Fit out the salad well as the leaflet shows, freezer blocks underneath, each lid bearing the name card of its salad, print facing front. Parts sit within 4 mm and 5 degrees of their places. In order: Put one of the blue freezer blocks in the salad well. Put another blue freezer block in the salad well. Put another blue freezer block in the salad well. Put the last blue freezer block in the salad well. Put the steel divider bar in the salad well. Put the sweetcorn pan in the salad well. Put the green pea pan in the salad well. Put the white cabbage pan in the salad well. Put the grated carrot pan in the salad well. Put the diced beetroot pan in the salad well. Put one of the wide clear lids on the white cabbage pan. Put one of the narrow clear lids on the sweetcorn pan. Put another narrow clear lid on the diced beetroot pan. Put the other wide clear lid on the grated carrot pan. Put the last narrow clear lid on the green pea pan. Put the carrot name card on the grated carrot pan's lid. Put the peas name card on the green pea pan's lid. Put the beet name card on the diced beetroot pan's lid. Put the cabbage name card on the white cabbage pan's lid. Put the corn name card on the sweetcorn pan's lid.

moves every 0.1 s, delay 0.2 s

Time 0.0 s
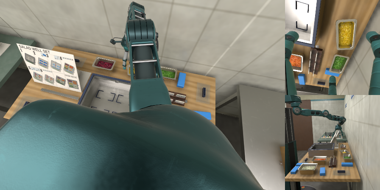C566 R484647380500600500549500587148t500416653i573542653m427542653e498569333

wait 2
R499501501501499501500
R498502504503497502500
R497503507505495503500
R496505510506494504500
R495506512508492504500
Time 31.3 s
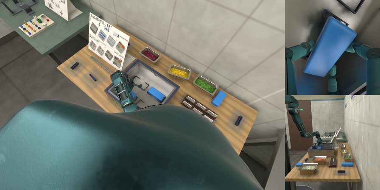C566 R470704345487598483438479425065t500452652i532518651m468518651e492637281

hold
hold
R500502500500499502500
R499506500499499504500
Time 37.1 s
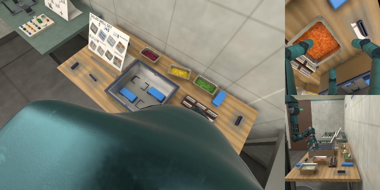C566 R566676273495600502405495530091t500447653i546527653m453527652e503645246

R489506447498518498500
R486518452498517498500
R485529460498515499500
R487538473498511499500
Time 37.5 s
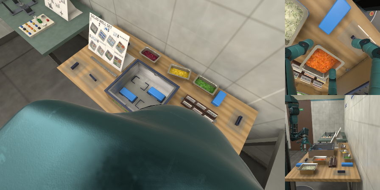C566 R563677251499600502415498553091t500447653i546527653m453527652e492644244

R492540484499507499500
R496534493499503499500
R499524497
R500512499
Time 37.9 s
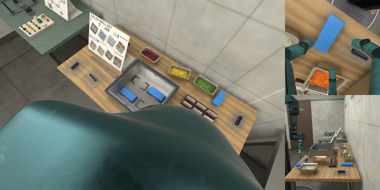C566 R559692241500600501424499565091t500447653i546527653m453527652e481642246

R500504500
hold
hold
R500507500
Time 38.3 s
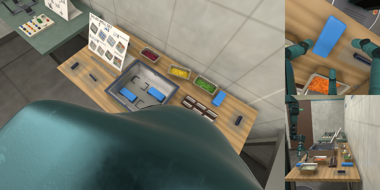C566 R559696240500600500424500565091t500447653i546527653m453527652e479641246

R501516499500501500500
R501525498
R502529498
R501529499
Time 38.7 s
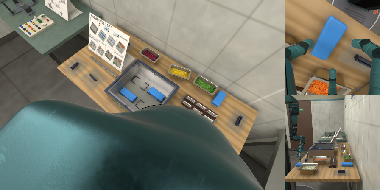C566 R559700240500600500424500565091t500447653i546527653m453527652e480641246

R500525500
R500518500
R500512500
R500506500
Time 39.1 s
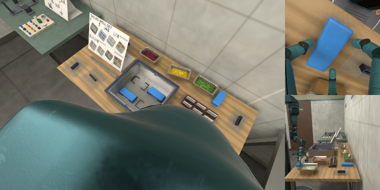C566 R559711240500600500424500565091t500447653i546527653m453527652e481642246

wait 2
R500500500
Rt500503500i498499500m502499500
Rt500508500i493496500m507496500
Rt500512500i490494500m510494500
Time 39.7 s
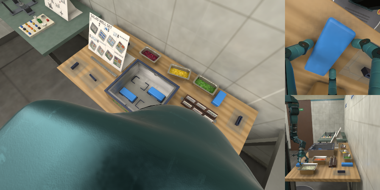C566 R559714240500600500424500565091t500447653i546527653m453527652e481642246

Rt500511500i490494500m510494500
Rt500502500i497498500m503498500
Rt500506498i492496498m507496498
Rt500512497i486492496m514492496
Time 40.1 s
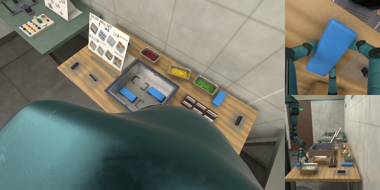C566 R559714240500600500424500565074t500454653i539523653m461523653e481642246

Rt500514497i485491496m515491496
Rt500518496i485491496m515491496
Ri488492497m512492498
R500499500t500518497i489492497m511492498
R500493500i490492498m510492498
R500484500i490492497m510492497
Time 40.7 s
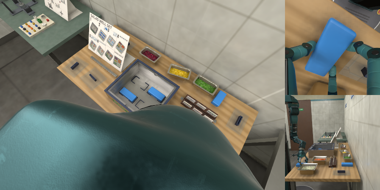C566 R559714240500600500424500565067t500454652i534520652m466520651e481642246

R501470500i491491497m510491497
R501458502i491491497m509491497
R503452510500495500500i491491497m509491497
R505455520500490501500i492490497m508490497
